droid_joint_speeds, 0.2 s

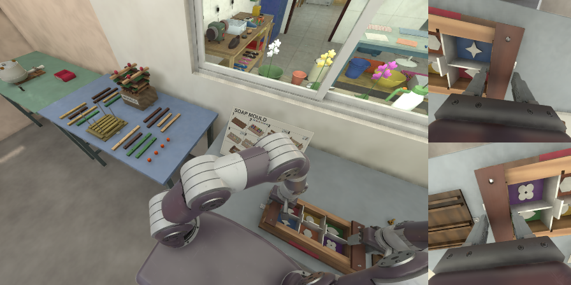R joints 39 32 39 89 1 21 -40, 352 -426 85, 1 0 -100, 0 100 0, 52. L joints -44 37 33 84 1 25 43, 352 -97 86, 0 0 -100, 0 100 0, 55. Torso joints 828. Base. Camera 8 34 839, 55 30 -78, 47 -88 0

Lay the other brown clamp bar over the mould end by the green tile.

[0.00, -0.01, 0.01, 0.01, 0.01, -0.01, -0.01, 0.38, 0.00, -0.01, 0.01, 0.01, 0.00, -0.01, 0.00, 0.38, 0.000, 0.000, 0.000, 0.00]
